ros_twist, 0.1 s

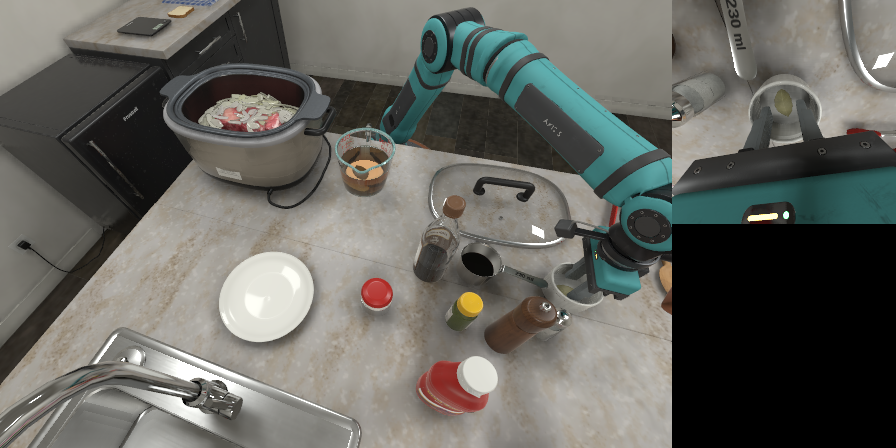R 706 499 40, 0 0 -100, -100 1 0, 34. Camera 1069 170 611, -53 -23 -82, -32 94 -6

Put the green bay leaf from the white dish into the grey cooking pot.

twist: {linear: {x: -0.001, y: 0.001, z: -0.025}, angular: {x: 0.00, y: 0.00, z: 0.00}}
gripper: {position: 0.034}
